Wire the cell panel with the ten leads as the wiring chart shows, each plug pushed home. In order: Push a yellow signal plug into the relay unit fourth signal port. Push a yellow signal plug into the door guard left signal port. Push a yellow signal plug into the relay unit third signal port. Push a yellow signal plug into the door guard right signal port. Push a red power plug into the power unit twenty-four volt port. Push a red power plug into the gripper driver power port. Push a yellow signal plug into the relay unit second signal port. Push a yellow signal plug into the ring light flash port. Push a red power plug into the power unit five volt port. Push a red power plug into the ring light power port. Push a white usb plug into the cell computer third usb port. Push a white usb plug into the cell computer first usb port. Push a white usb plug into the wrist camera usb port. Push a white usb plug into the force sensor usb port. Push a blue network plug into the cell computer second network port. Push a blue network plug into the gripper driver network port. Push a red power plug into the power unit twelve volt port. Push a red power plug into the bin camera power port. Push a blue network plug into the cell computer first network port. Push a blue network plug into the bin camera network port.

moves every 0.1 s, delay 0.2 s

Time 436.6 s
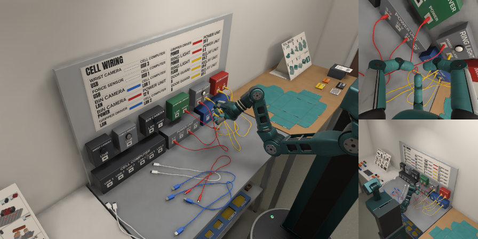C538 R549697510447566553548471583024t500480636i517510637m482510636e615707466

hold
B504500500
B510500500
B518500500
B526500500
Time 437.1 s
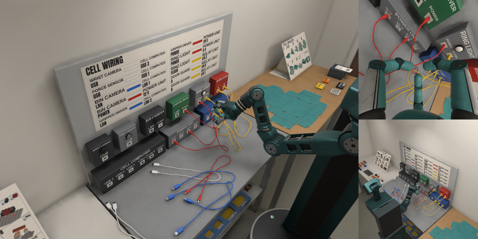C538 R549697510447566553548471583024t500480636i517510637m482510636e615707466

B533500500
B539500500
B545500500
B550500501
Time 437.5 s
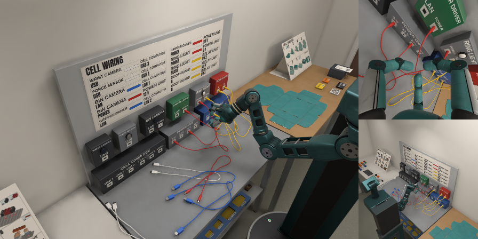C538 R541697502447566553548471583024t500480636i517510637m482510636e607707458

B555500501
B560500500
B564500500
B568500500
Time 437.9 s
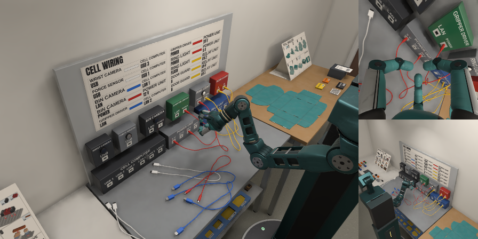C538 R526697487447566553547471583024t500480636i517510637m482510636e592707443

B570500500
B571500500
B571500501
B571500501
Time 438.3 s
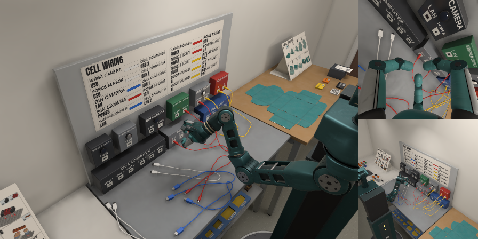C538 R505697466447566553547471583024t500480636i517510637m482510636e571707422

B570500501
B569500500
B566500500
B563500500
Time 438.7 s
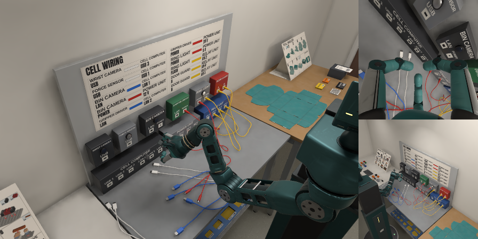C538 R483697443447566553547471583024t500480636i517510637m482510636e549707400

B559500500
B555500500
B550500501
B544500501
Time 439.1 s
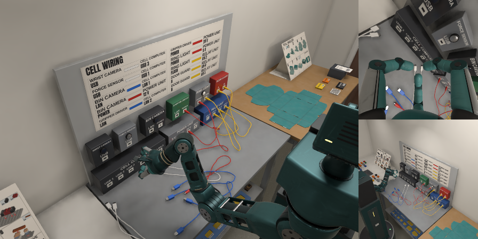C538 R463697423447566553547471583024t500480636i517510637m482510636e530707380

B537500500
B531500500
B524500500
B516500500
